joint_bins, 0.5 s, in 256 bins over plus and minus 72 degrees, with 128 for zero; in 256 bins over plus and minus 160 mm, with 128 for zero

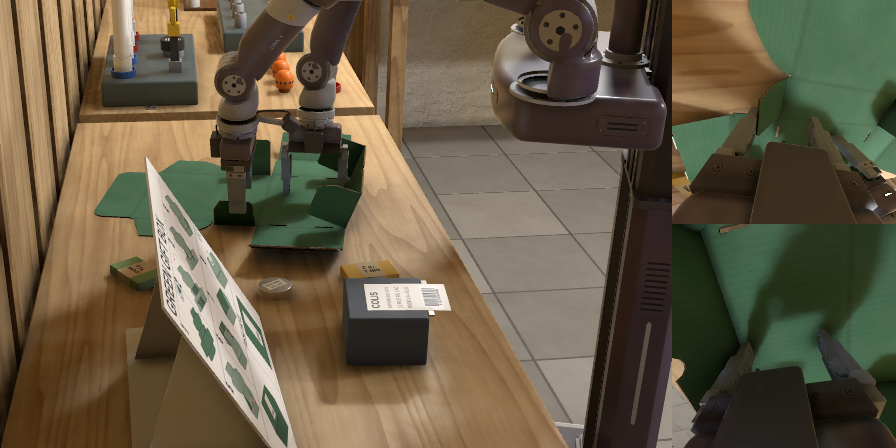R joints -18 63 13 84 25 19 -102, 462 -25 816, -1 14 -99, 99 10 0, 92. L joints -3 62 18 61 14 38 -3, 563 133 864, 2 -15 -99, 11 -98 16, 70. Torso joints 783. Base. Camera 158 1744 1568, 13 -90 -42, -99 -16 2

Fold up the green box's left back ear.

128 128 128 128 128 128 128 250 127 127 129 126 148 131 113 110 128 128 128 128
